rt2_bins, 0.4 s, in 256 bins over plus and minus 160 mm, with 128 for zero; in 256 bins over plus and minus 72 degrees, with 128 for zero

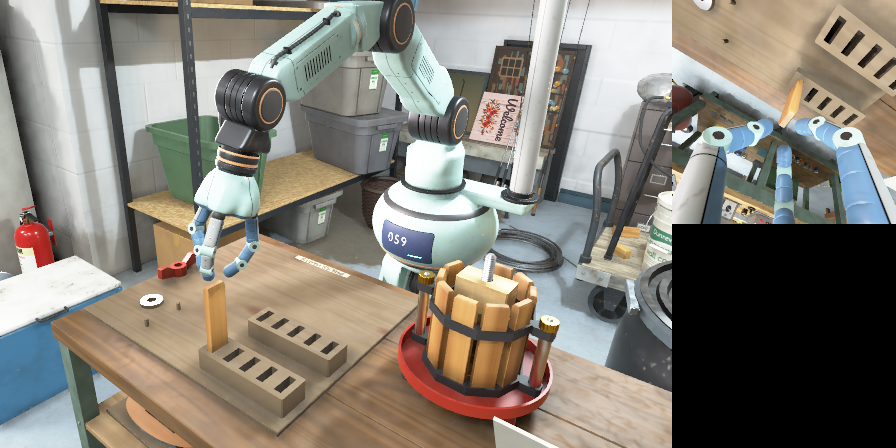R 700 -4 191, 26 -8 -96, -1 100 -8, 29, tips 0 -23 146, 20 11 146, -19 11 146. Base. Camera 1121 528 549, -74 -54 -39, -60 80 4

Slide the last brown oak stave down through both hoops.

0 128 128 112 128 128 128 187 128 125 128 131 129 127 125 130 128 128 128 128
